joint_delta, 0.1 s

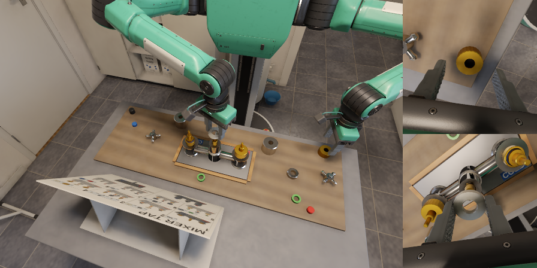R joints 109 16 -108 92 -73 78 96, 582 -2 169, 1 -1 -100, -42 -91 0, 41. L joints 105 73 -116 122 -92 78 -31, 458 372 75, -1 0 -100, -98 -19 1, 64. Torso joints 654. Base. Camera 993 108 730, -56 -21 -80, -30 95 -4

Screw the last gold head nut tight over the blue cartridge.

R499500499501498498501490 L494509497499491496489500 B500500500
